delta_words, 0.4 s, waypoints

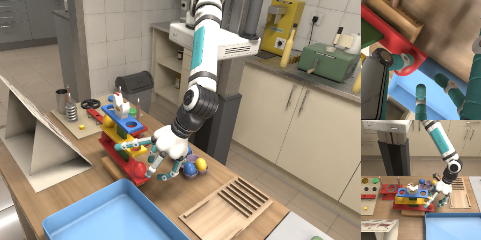R -30 533 597, -43 90 1, 27 14 -95, 47, tips 0 -31 147, 113 -37 129, 19 25 147, -18 26 147, -113 -36 129. Base. Camera 657, 5 52 85, 100 -9 0

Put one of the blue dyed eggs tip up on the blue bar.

R right 46 up 13 away 13 tipaway 5 ccw 18 tipleft 1 open 1t500500500i500500500m499499500r500500500l500500500 B500500500
